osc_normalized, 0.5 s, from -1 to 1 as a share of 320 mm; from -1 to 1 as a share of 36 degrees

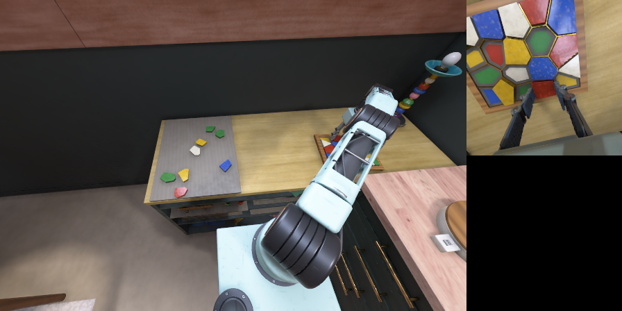R 543 -508 869, 10 0 -100, 10 99 1, 48. Base. Head -6 54. Camera -8 128 1541, 58 -6 -81, -10 -100 0

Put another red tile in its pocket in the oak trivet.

[0.001, 0.001, -0.007, 0.000, 0.000, 0.000, 0.43, 0.000, 0.000, 0.000, 0.000, 0.000]
